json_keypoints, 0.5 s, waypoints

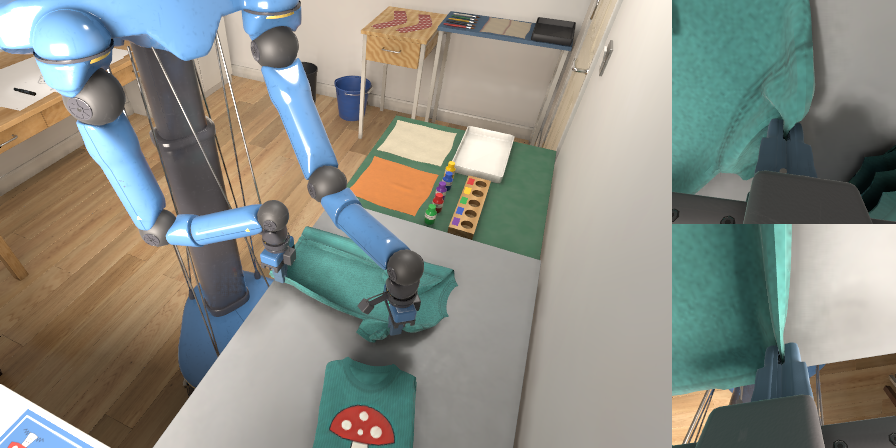R 327 26 31, 0 0 -100, 47 -88 0, 3. L 645 152 44, 0 0 -100, 89 -45 0, 4. Base. Camera 1033 -341 958, -57 45 -68, 62 79 1
{"right": {"points": [326.6, 26.2, 151.1, 321.5, 36.3, 31.1, 332.4, 15.7, 31.1]}, "left": {"points": [645.6, 151.9, 163.8, 656.0, 146.5, 43.8, 634.9, 157.1, 43.8]}, "base": [0.0, 0.0, 0.000]}

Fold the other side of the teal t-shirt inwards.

{"right": {"points": [319.4, 40.7, 158.9, 314.3, 49.9, 38.9, 324.4, 30.8, 38.9]}, "left": {"points": [631.2, 179.9, 179.8, 638.5, 171.8, 59.8, 623.6, 187.7, 59.8]}}
